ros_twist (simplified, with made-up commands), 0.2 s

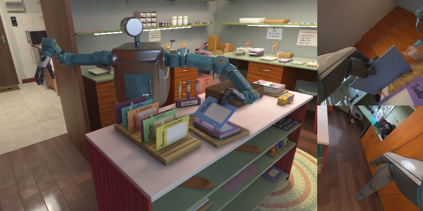R 432 -477 1049, 0 0 -100, 100 0 0, 96, tips 15 -12 123, 21 106 124, 4 106 125. L 470 522 955, 59 -67 -45, -30 34 -89, 0, tips 16 -41 125, 22 -54 125, 4 -55 125. Base. Camera 1562 395 1385, -91 -17 -38, -17 99 -3

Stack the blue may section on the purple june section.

right_twist: {linear: {x: 0.000, y: 0.000, z: 0.000}, angular: {x: 0.00, y: 0.00, z: 0.00}}
right_gripper: {position: 0.096}
right_thumb: {thumb_x: 0.000, thumb_y: 0.000, thumb_z: 0.000}
right_index: {index_x: 0.000, index_y: 0.000, index_z: 0.000}
right_middle: {middle_x: 0.000, middle_y: 0.000, middle_z: 0.000}
left_twist: {linear: {x: -0.035, y: 0.037, z: -0.086}, angular: {x: 0.18, y: 0.17, z: 0.01}}
left_gripper: {position: 0.000}
left_thumb: {thumb_x: 0.000, thumb_y: 0.000, thumb_z: 0.000}
left_index: {index_x: 0.000, index_y: 0.000, index_z: 0.000}
left_middle: {middle_x: 0.000, middle_y: 0.000, middle_z: 0.000}
cmd_vel: {linear: {x: 0.000, y: 0.000}, angular: {z: 0.00}}
